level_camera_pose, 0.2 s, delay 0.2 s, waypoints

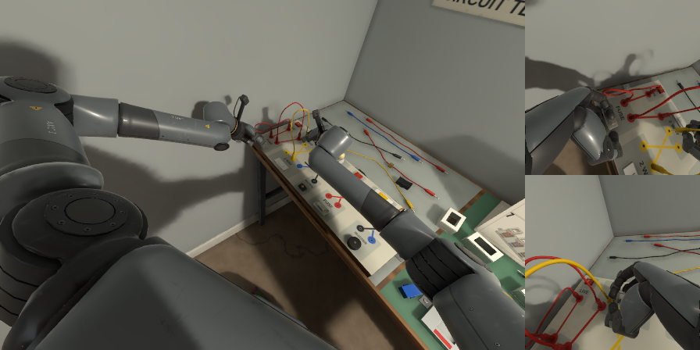R 168 506 579, -55 66 51, 77 16 62, 0, tips 17 34 108, 25 55 109, 6 45 63, -14 43 56. L 3 511 557, 80 60 -11, 27 -52 -81, 10, tips 17 -28 108, 26 -64 109, 6 -44 75, -13 -40 67. Base. Head 28 52. Camera 1393, 0 79 62, 100 0 0
R542627395445566551577516562000t500500500i500500500m500500500r500500500 L501628389580560489527448419010t500500500i500500500m500500500r500500500 B500500500 E500500

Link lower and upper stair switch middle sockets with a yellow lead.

R543629395445566551577516562001t501507497i499493496 L501628389579559488527448419010t500501500i500499501r500500499 E499500
